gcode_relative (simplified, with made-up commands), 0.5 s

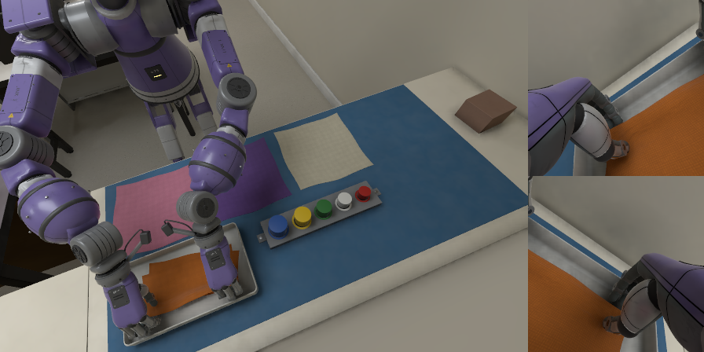R 720 -157 24, 10 1 -100, 100 0 10, 24, tips 15 27 124, 21 66 125, 4 66 125, -13 67 122. L 718 24 24, 10 1 -99, -99 -1 -10, 24, tips 15 -27 124, 21 -66 126, 4 -66 125, -13 -67 122. Base. Camera 869 133 674, -53 11 -84, 34 94 -9

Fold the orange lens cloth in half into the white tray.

T1 G91 G1 X0.0 Y-0.1 Z17.2 A0.0 B0.0 C0.0 S24.3
T2 G91 G1 X0.0 Y0.2 Z17.0 A0.0 B0.0 C0.0 S24.0
